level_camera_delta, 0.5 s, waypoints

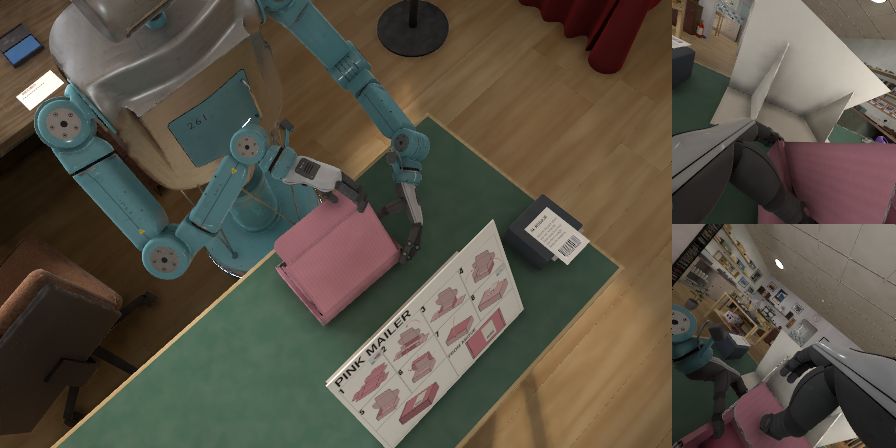R -60 940 432, 43 88 -21, 78 -48 -39, 60, tips 14 12 124, 21 87 125, 4 87 125. L 15 1083 395, -70 34 -63, -70 -18 69, 96, tips 15 14 122, 22 -106 124, 4 -106 126. Base. Camera 1949, -8 92 37, 100 9 0

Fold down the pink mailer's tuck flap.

R509530489496500493511t502489500i500499500m500500500 L498497504503507503500t499493502i500500500m500500499
